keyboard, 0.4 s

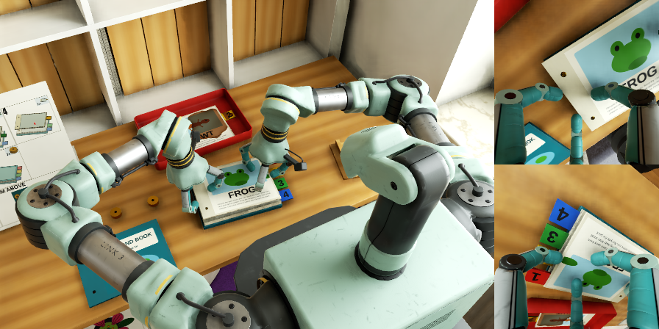R 36 936 720, -17 98 -6, -93 -18 -32, 46, tips 0 -32 135, 26 16 132, -26 15 132. L -113 938 669, 17 98 6, 93 -18 32, 46, tips 0 31 133, 27 -15 132, -27 -16 132. Base. Camera 977, 0 78 63, 100 0 0

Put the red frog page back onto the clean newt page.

R> d2 f3 w4 x15 L> d2 f2 w4 x2
